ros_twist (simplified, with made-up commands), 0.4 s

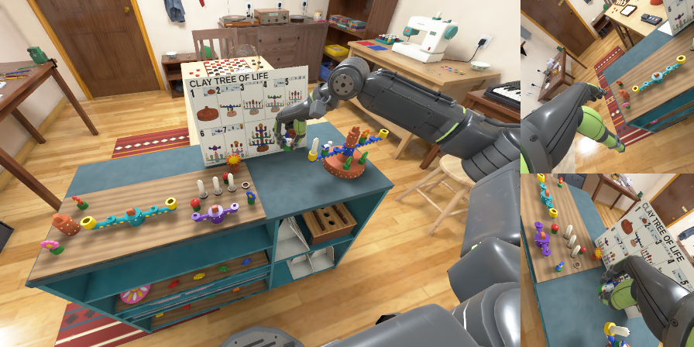R 518 -237 186, 1 0 -100, 77 64 1, 14, tips 15 32 124, 24 59 126, 6 63 125, -10 42 56, -22 42 51. L 377 398 265, 1 0 -100, -100 0 -1, 96, tips 15 12 123, 21 -106 124, 4 -106 125, -13 -107 122, -28 -104 102. Base. Camera 99 -24 535, 67 -21 -71, -30 -95 0

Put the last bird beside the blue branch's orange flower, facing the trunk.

right_twist: {linear: {x: 0.033, y: -0.248, z: 0.064}, angular: {x: 0.01, y: 0.01, z: -0.95}}
right_gripper: {position: 0.000}
right_thumb: {thumb_x: 0.000, thumb_y: 0.000, thumb_z: 0.000}
right_index: {index_x: 0.000, index_y: 0.000, index_z: 0.000}
right_middle: {middle_x: 0.000, middle_y: 0.000, middle_z: 0.000}
right_ring: {ring_x: 0.000, ring_y: 0.000, ring_z: 0.000}
right_little: {little_x: 0.000, little_y: 0.000, little_z: 0.000}
left_twist: {linear: {x: 0.000, y: -0.001, z: 0.000}, angular: {x: 0.00, y: 0.00, z: 0.00}}
left_gripper: {position: 0.096}
left_thumb: {thumb_x: 0.000, thumb_y: 0.000, thumb_z: 0.000}
left_index: {index_x: 0.000, index_y: 0.000, index_z: 0.000}
left_middle: {middle_x: 0.000, middle_y: 0.000, middle_z: 0.000}
left_ring: {ring_x: 0.000, ring_y: 0.000, ring_z: 0.000}
left_little: {little_x: 0.000, little_y: 0.000, little_z: 0.000}
cmd_vel: {linear: {x: 0.000, y: 0.000}, angular: {z: 0.000}}
